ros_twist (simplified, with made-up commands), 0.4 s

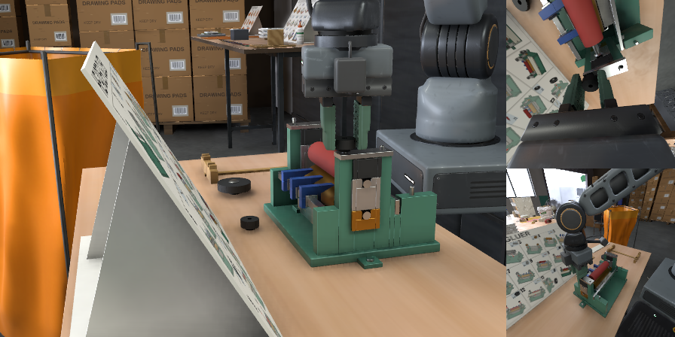R 347 389 153, 0 0 -100, -100 8 0, 25. Base. Camera 490 1069 297, -5 -97 -25, -100 6 -3

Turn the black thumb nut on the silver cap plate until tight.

twist: {linear: {x: 0.000, y: 0.000, z: 0.000}, angular: {x: 0.00, y: 0.00, z: 1.94}}
gripper: {position: 0.040}
cmd_vel: {linear: {x: 0.000, y: 0.000}, angular: {z: 0.000}}
